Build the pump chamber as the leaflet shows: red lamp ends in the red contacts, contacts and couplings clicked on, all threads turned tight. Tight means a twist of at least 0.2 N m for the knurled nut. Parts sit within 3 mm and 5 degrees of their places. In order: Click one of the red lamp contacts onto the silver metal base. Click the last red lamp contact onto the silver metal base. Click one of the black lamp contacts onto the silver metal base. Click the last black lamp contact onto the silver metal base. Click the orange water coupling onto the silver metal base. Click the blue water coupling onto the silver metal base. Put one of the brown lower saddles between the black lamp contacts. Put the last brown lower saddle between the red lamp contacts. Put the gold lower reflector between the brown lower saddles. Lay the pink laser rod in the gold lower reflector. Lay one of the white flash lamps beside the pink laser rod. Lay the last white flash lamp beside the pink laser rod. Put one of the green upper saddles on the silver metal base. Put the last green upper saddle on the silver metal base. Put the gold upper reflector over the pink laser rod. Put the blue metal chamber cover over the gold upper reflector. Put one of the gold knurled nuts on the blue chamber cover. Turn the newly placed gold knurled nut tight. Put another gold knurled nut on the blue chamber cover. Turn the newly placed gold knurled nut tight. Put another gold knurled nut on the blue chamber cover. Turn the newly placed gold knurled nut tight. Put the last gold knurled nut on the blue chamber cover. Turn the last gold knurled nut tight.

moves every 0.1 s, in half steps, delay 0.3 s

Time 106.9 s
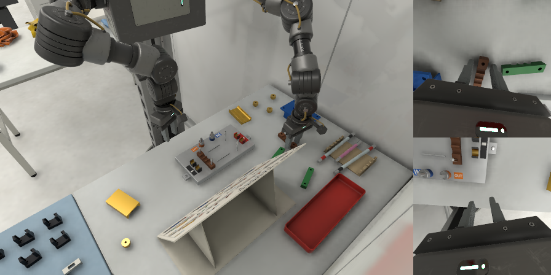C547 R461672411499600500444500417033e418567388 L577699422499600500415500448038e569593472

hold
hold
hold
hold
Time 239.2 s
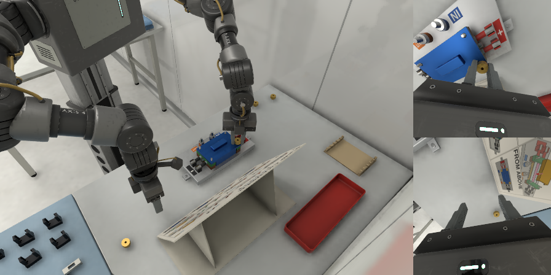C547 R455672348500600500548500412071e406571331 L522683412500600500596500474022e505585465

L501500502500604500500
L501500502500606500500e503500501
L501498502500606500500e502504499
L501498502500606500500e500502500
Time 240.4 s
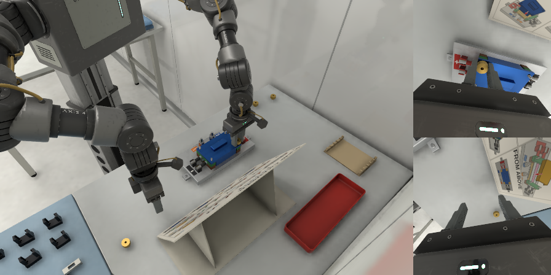C547 R455672348500600500548500412071e406571331 L522683413500600500413500450022e505582464

L500498500500606500500e501498497
L500498500502606499500e497500495
L500498500502606499500e498502496
L500498500500604500500
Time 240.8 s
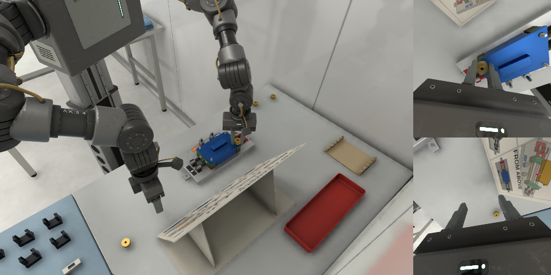C547 R455672348500600500548500412071e406571331 L522683413500600500404500526022e505582464

L500498500501606502500
L498498501503606501500
L498498501502598499500
L498498501502562499500
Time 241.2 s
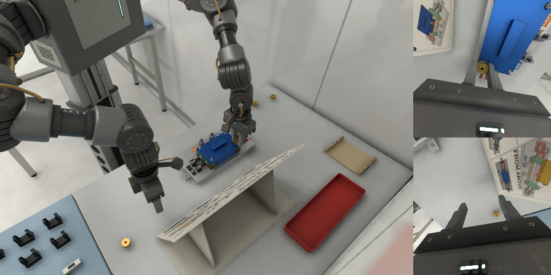C547 R455672348500600500548500412071e406571331 L522683413500600500451500587022e505580463

hold
L498498501500504500500
hold
hold
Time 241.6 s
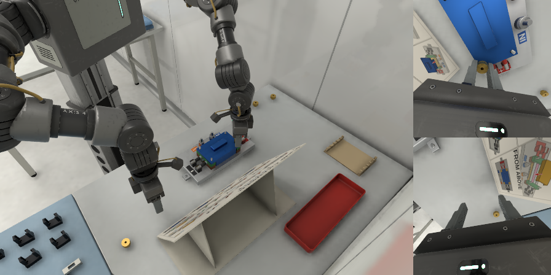C547 R455672348500600500548500412071e406571331 L522683412500600500506500600022e504577462

L498498501500502500513e503506501
L498498501500498500500
L500500500500458500500
L501502502500416500500
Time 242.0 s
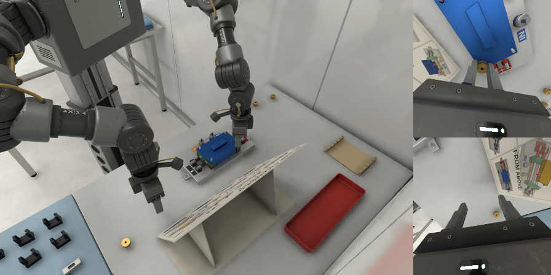C547 R455672348500600500548500412071e406571331 L522683412500600500506500600022e504578462

L501500502500398500500
L500500500500396500500
L500500500500398500500
L500500500500400500500
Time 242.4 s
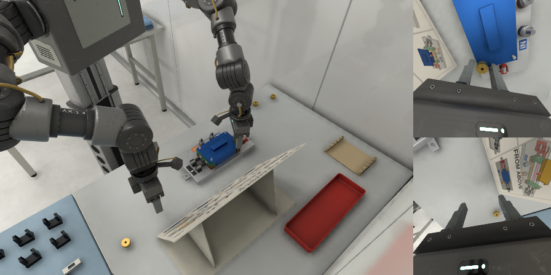C547 R455672348500600500548500412071e406571331 L522683412500600500467500594035e505581464

L500500500500400500500
L500500500500398500500
L500500500500398500500
L500500500500396500500
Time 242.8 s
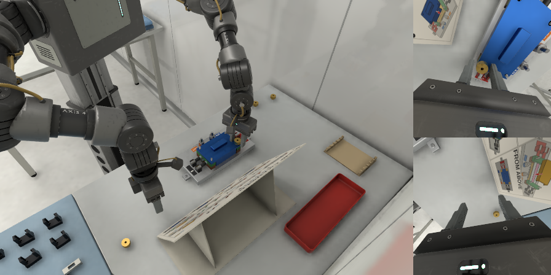C547 R455672348500600500548500412071e406571331 L522683412500600500411500546035e505586465

L501500502499398498500
L499500503500400500500
L498500501500398500500e500508500
L500500500500398500500
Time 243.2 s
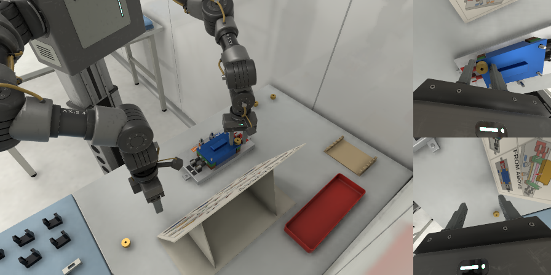C547 R455672348500600500548500412071e406571331 L522683412500600500404500472035e505591466

L500498500500398500500e502496499
L500500500500398500500
L500498500500398500500e499502498
L498500501500398500500e500498500
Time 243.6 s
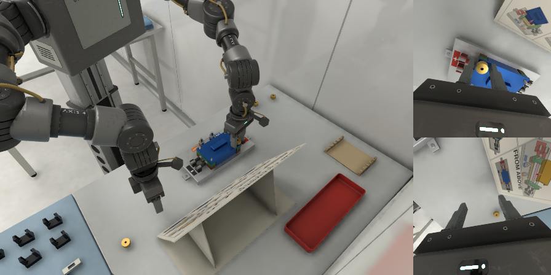C547 R455672348500600500548500412071e406571331 L522683413500600500450500413035e505592466

L500500500500398500500e499494498
L500500500500404500500
L500500500500428500500e499500498
L499500503500454500465
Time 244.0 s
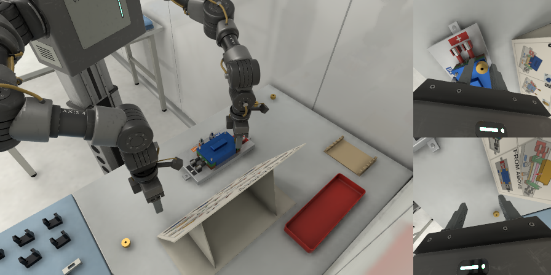C547 R455672348500600500548500412071e406571331 L522683412500600500524500403035e505592466

L500498500500478500500
L501500502500492500500
hold
L500500500500508500500
